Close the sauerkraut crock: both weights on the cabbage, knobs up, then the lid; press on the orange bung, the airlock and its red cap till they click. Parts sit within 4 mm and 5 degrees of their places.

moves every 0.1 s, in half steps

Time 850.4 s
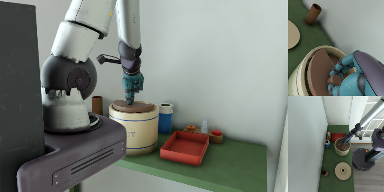C514 R488565486503600504502496600014t515533624i523561626m505561625r490543556l478542551e489445402

R498562494
R500560494
R502552496
R500540497
R500526497
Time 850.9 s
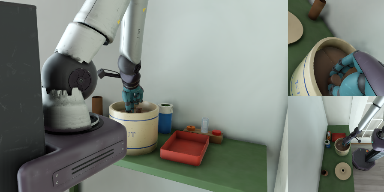C514 R488576485503600504502496600013t515532624i524561626m505561625r490543556l478542551e498451410

hold
hold
R499504496
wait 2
R499506496t501514495i499491497m500493497
R499504496t500505499i499497499m500498499
Rt500499500i500501500m500501500
R499502496t500497500i500503500m500503500
R499500496t500495500i500505500m500505500
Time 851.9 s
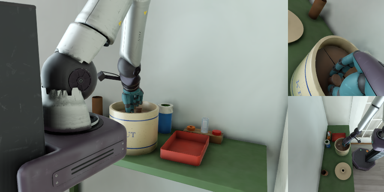C514 R488578485503600504502496600016t515531624i524562626m505562625r490543556l478542551e499452411

R500496497t500483500i500518500m500518500r500499502l501498502
R500484497t501480500m501517501r500498506l501497504
R500472497t500488500i500511499m501511500r500499504l500498504
R500454497t500497500i500502500m501502500r500499503
R497440497i500499500r500500502l500500502
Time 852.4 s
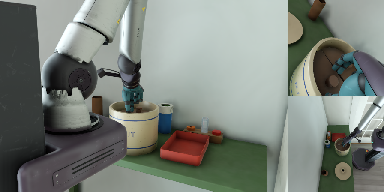C514 R488574485503600504502496600051t515514624i524580625m506580625r490541561l478540555e496450408

R490422504
R475414514498498501500r500500502l500500502
R450426530498496501500r500500502
R424450544498494501500r500500502l500500502
R408484556498494501500r500500502
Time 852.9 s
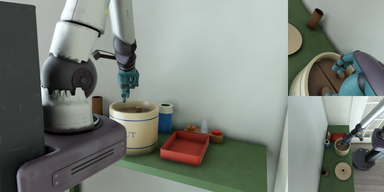C514 R481560489503600503500497600050t515514624i524579625m506579625r490541564l478540558e480443402

R399510561498494501500
R396532563498494501500r500499501l501500501
R393546563498494501500
R393554563498494501500
R393560563500494500500
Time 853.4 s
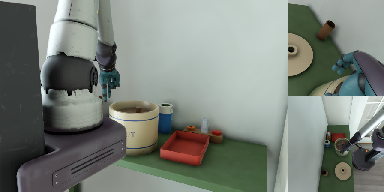C514 R461565502502600501496499600050t515514624i524579625m506579625r490540566l479540559e465446417

R393564563500494500500
R395566562501494502500
R395568559500494503500
R398570559500494503500
R402574555498494501500
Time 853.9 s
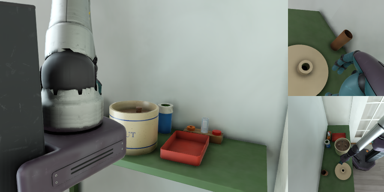C514 R440578514500600500492500600050t515514624i524579625m506579625r490540566l479540559e450456434

R408576553500494500500
R427572541
R448560529501496502500
R472542514
hold
